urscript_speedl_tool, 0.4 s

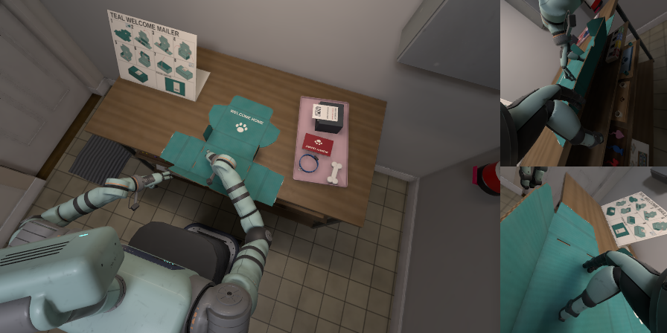R -152 983 346, 0 100 0, -59 0 81, 79, tips 13 -7 104, 18 85 105, 3 85 104. L -358 958 255, 5 99 15, -84 13 -53, 59, tips 13 -5 104, 18 -78 106, 4 -75 105. Base. Camera 1797, 1 95 32, 100 -1 0

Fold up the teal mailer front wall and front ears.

speedl(in_tool([0.001, 0.000, 0.015, 0.00, 0.00, 0.00]), a=5) # right
rq_move(3) # right
set_thumb([0.000, 0.000, 0.000]) # right
set_index([0.000, 0.000, 0.000]) # right
set_middle([0.000, 0.000, 0.000]) # right
speedl(in_tool([-0.027, -0.045, -0.003, 0.07, -0.03, -0.32]), a=5) # left
rq_move(71) # left
set_thumb([0.000, 0.001, 0.003]) # left
set_index([0.000, 0.006, -0.001]) # left
set_middle([0.000, 0.000, 0.000]) # left
set_base([0.000, 0.000, 0.000])
